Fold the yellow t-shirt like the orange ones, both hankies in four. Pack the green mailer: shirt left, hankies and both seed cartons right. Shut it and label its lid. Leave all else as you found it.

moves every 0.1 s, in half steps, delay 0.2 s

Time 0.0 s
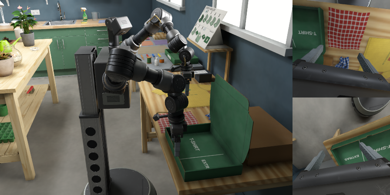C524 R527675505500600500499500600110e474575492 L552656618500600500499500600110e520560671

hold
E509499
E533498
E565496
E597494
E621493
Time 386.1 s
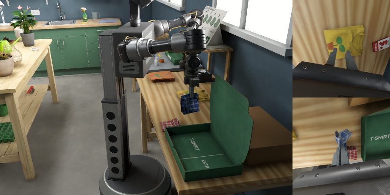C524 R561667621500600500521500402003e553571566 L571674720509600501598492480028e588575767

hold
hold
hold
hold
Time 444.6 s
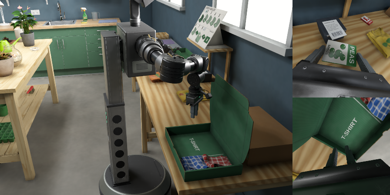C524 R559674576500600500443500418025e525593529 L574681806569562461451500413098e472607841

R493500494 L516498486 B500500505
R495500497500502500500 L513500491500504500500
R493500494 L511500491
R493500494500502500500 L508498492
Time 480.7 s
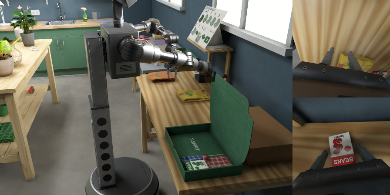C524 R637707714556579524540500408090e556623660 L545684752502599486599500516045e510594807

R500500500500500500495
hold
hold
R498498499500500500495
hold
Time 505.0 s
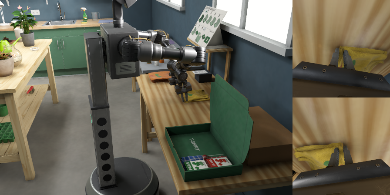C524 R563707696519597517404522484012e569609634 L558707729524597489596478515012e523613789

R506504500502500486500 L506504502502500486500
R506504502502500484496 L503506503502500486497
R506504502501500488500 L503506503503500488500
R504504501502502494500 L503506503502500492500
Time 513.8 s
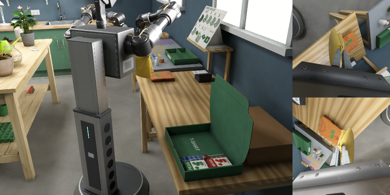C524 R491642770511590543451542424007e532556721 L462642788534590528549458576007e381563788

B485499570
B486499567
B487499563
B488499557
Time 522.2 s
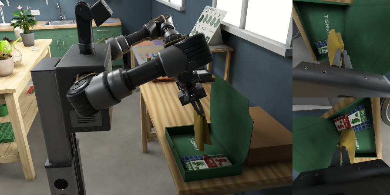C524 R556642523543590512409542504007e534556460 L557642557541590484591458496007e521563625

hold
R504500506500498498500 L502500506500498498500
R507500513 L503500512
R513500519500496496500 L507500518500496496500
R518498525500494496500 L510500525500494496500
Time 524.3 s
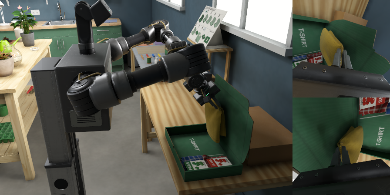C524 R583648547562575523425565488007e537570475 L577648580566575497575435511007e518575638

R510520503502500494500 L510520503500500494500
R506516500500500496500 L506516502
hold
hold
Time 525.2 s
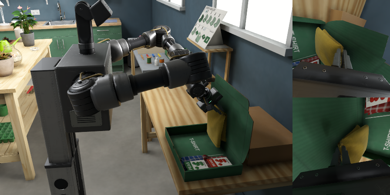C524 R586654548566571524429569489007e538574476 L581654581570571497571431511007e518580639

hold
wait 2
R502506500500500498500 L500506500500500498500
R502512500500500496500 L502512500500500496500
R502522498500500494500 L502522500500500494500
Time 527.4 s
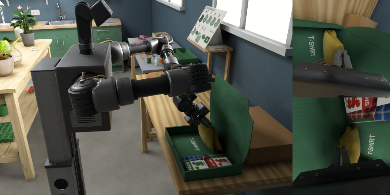C524 R571672545565572525428569489007e540586478 L565672578570572497572431512007e521592637

R476522496498502504500 L476522496
R476522494 L476524496500500504500
R476522496500500506500e501508508 L476524496500500506500
R474524496500500506500 L476522496500500506500
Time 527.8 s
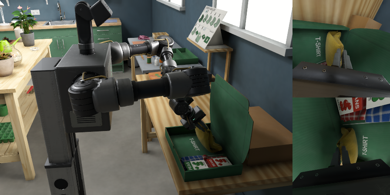C524 R566677544564574524427567489007e539589479 L560677578568573496573433512007e521595636

R476524496500500506500 L476522494500500506500
R476524494500500506500 L476524494500500506500
R476524494497500508500 L476524496499500508500
R476524496497500508500 L476524496499500508500
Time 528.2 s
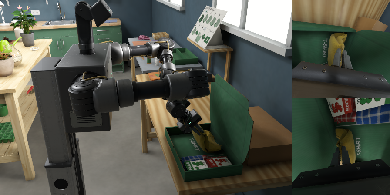C524 R561682543560576524424564488007e539592480 L555682577564576496576436512007e522598634

R476522496500500506500 L476524496499500508500
R480520497500500506500 L480520499
R486514497 L486512499500500504500
R494506500500500502500 L492506499
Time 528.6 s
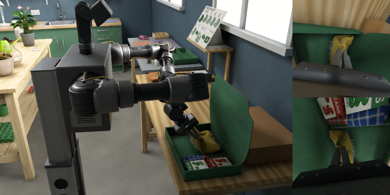C524 R556687542556579523421560488007e539595480 L551687576561579496579440512007e522601633

R498502500
hold
hold
hold
R498500498 L500500498
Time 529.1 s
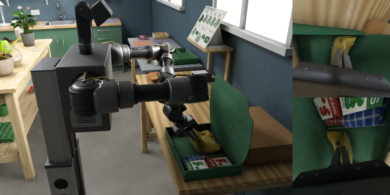C524 R556688542555580523420559488007e539596480 L550687576560580496580441512007e522601633

R496504498500500502500 L496504498498500502500
R490510497500500506500 L490510497498500506500
R484516499497500510500 L484516499499500510500
R480520497497500512500 L480520499499500512500
R478522497499500512500 L478522497497500512500
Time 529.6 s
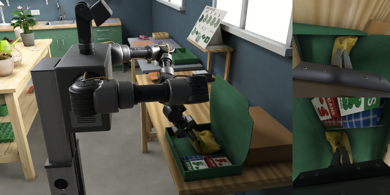C524 R554689542552582522418556487007e539597480 L548689576557582495582444513007e522602634

R478522497499500512500e500508498 L478522497497500512500e498506502
R478522497497500514500 L478522497499500512500
R478522497497500514500 L478522497499500514500
R478522497497500516500 L478522497497500516500
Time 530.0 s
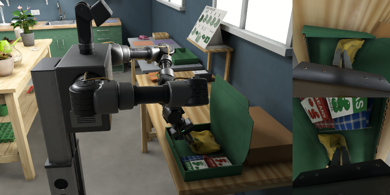C524 R549694541545587521413548487007e539599479 L544694575550587494586452514007e522604634

R478522497499500516500 L478522497497500518500
R478522497499500518500 L478524499497500518500
R480522497497500518500 L480522497497500518500
R480524497497500518500 L480522497497500518500
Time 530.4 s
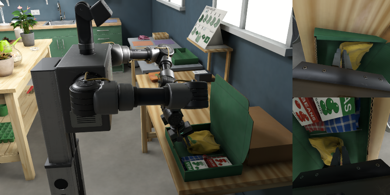C524 R545698541536591520409539486007e539601478 L540698574540591492591461514007e521606635

R480522497497500518500 L480522497497500516500
R484518497497500514500 L484518497497500514500
R490514497499500510500 L490512497499502510500
R494508498500500506500 L494506500500500506500
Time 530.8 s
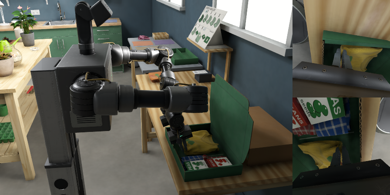C524 R541703540524595518405527485007e539605477 L535703574528595490595473515007e520608636

hold
hold
L500500500
hold
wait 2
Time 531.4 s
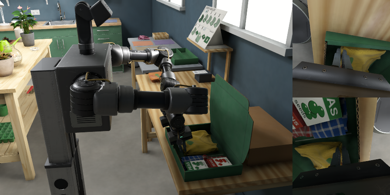C524 R541704540522596518404524485007e539606477 L535704574526596490596476515007e520609636

R500502500
hold
hold
hold
R500502500500500500514 L500500500500500500515
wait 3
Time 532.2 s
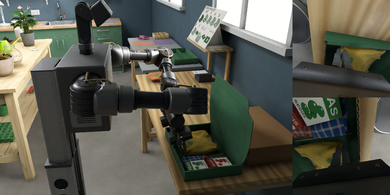C524 R541704540522596518404525485007e539606477 L535704574526596490596476515014e520609636

hold
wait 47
R498494500 L500496500
R498490500 L500490500
R500484500 L498484500
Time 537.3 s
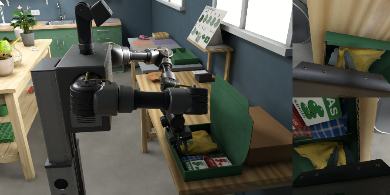C524 R541705540522596518404524485021e539606477 L535704574526596490596476515022e520609636

R498480498e502478502 L498480500
R496472498 L498474500
R496468500500500498500 L494470500500500498500
R494468500500500496500 L494466498500500496500
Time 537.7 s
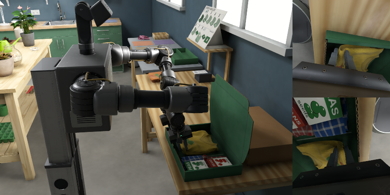C524 R540701540522596518404525485021e540602477 L535701574526596490596476515022e520606636

R496468500500500496503 L494466498502500496503e511468491
R496466500500500496500 L496468498502500496500e511468491
R498466498500500496500 L498468500500500496500e504470496
R500468500 L500468500500500496500
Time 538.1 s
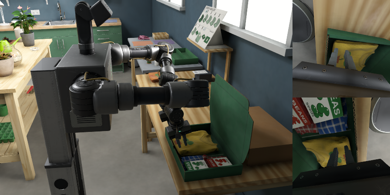C524 R539694540524595518405527485021e540597477 L534694573528595490595473515023e522600635

R502468502500500498500 L502466502
R504466502500500496500 L504466500500500498500
R504466500 L506468500500500498500
R504472500500500498503 L504472500
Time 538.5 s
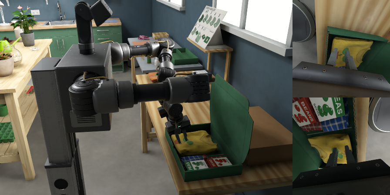C524 R540687540526595518405529485024e540591477 L534687574531595491594471515025e522594635

R504476500 L504476500502500498500
R502482500 L502482500
R502486500500500498500 L502486498
hold
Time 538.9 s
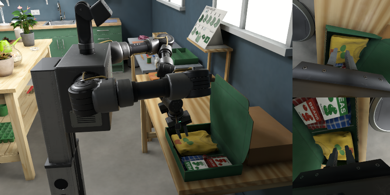C524 R540682540528594518406530485027e540587476 L535682574532594491594469515025e522590634

hold
hold
hold
hold
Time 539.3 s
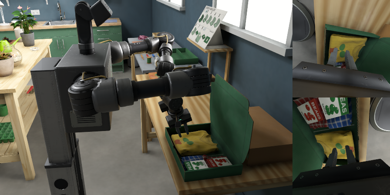C524 R541680540528594518406531485027e540587477 L535680574532594491594469515025e522589634

R503496492504500500500 L504492504496502500500
R507492486506502500500 L507484509492502499500
R513488481510504503500 L513476515486502501500
R518484475514506503500 L517470519482502501500
R524478466518508503500 L522460524476504500500
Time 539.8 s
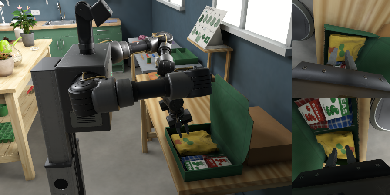C524 R542679538528594521406531487027e541587471 L536678575532594488594470515025e518589641

R529476460522508503503e501500400 L528452526472504500500
R529476456524508502500e495502393 L530450528472504500500
R531474456524508502500 L530450530472504500500
R531474456524508504500 L532450530470504502500
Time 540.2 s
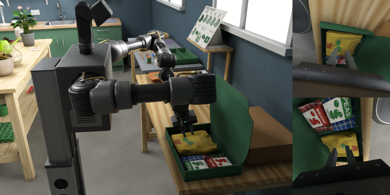C524 R547675531528591532405530496027e541587452 L541670580531591471595473518025e504589659

R531476456522508503500 L532450528470506502500
R533476456522508503500 L534452528470506502500
R533476454522508503500 L536450528470504502500
R535476452524510504500 L536450528470504502500e467498520
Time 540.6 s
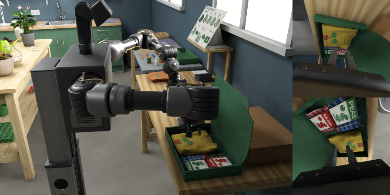C524 R552671523528586543404529506030e538589435 L547661585529584454596478519025e493589667

R535476450524510504503 L536450526468504500500
R537476450522508501500 L536450526468504500500
R537478450522508501500 L536452528468504502500
R539478453522508503500 L538450529470504502500
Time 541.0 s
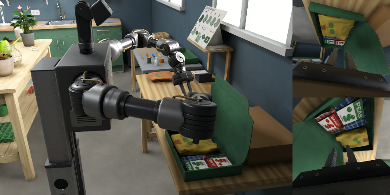C524 R560665513529579554404524516030e531592417 L554650591526572436596483520025e486589672

R539480453522508503500 L540452529470506502500
R543480453522508501500 L544452525468506502500
R543482455522508501500 L547456521468504502500
R547484455522508503500e470512466 L547460517470504502500
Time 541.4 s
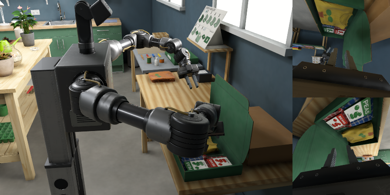C524 R568661502532569565405519526033e520597401 L563639598522554419597490520025e485591673

R547484455522508503503e472510470 L545462513472504500500
R549484455522510503500e478512476 L542468509474504500500
R551484457522510503500e479516481 L540472507476502500500
R551486459522508501500e485518487 L536478504478502503500
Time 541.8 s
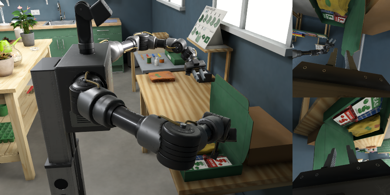C524 R578657493534559573407512534033e515599395 L573630601519536409598495518025e491595669

R553486459522508501500e492514493 L538476505478502501500
R546490465520508501500e496516498 L534480502480502501500
R540492471516506503500 L528484502484502501500
R529494480512504501500 L520490499488502501500
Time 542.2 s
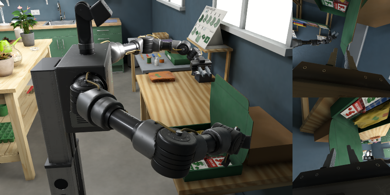C524 R589654484538548579409504541036e513603393 L580625602517522404599498517025e498599664

R521494485508504501500 L514492499492502499500
L508494501
hold
R500500500
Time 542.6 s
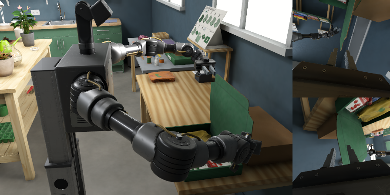C524 R594653481539543581410500544036e513604394 L584624602515515402599500515025e501600661

hold
hold
L500500494
L503500486
L503500478
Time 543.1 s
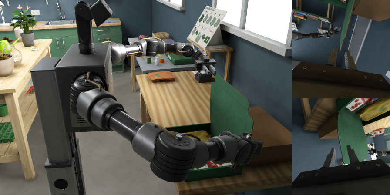C524 R595653480540542581410500544036e513604394 L584623602515514402599500515025e501600660

L504498472
L504498466
L507498460
L507498456
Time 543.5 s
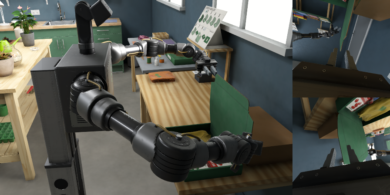C524 R595653480540542581410500544036e513604394 L585623597515514402599500515025e503601659

L507498456498498500497
L507500462500498500497
L504500468500500500500
L504498476
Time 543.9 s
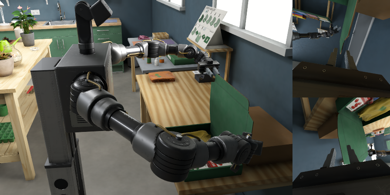C524 R595653480540542581410500544036e513604394 L587623589515514402599500516022e505603657

L501500482
L501500492
L500500498
hold
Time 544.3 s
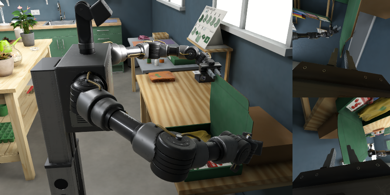C524 R595653480540542581410500544036e513604394 L587623584515514402599500515022e506604656

hold
L500500500500500494500
L500500500503500486496
L500500500504500476500
L500498500504500470493
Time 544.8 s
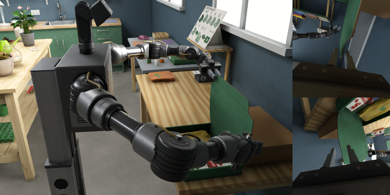C524 R595653480540542581410500544036e513604394 L588623584515514402599497515022e506604656

L498500500504500468500
L498500500506500468500
L498500500506500468500
L496498500504500466500
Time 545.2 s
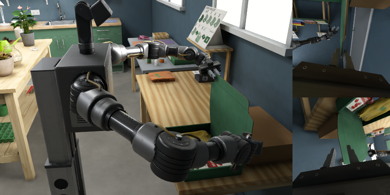C524 R595653480540542581410500544036e513604394 L587623584518513403596476515015e504604658

L494500500504500466500e487494513
L492502499504500468497
L492500499504500468500
L492500499504498466500
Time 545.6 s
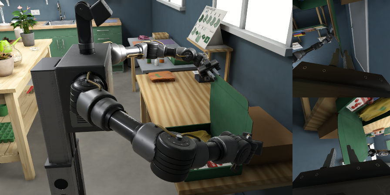C524 R595653480540542581410500544036e513605394 L587623584521512403588454513015e502603660

L492502499506498466500
L492502499506500466500
L492504499506500466500
R500500500 L494504500504498466500
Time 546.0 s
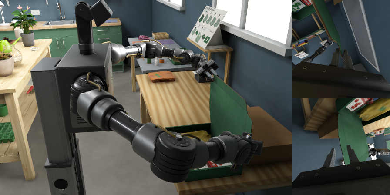C524 R595653480540542581410500544036e513605394 L585623584524511403577437512014e500604662

L494506500504498464500
L494508500506498464500
L496508500506498464500
L496510500506498464500
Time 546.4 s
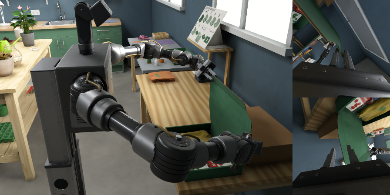C524 R595653480540542581410500544036e513605394 L583624583526508404558419509015e497605663

L496510502506498466500
L496512502506498466500
L496512500506498464500
L498514500504500466500
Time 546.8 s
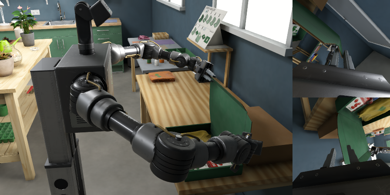C524 R595653480540542581410500544036e513605394 L582624583528505404537407506015e496606665

L498512500504500472500
L500512500503500480500
hold
hold
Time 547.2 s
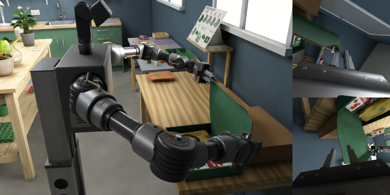C524 R594653480540542581410500544036e513605394 L581626583529502404517401503015e495607665

hold
L502508502501500492500
L502510502503500486500
L500512502503500478500
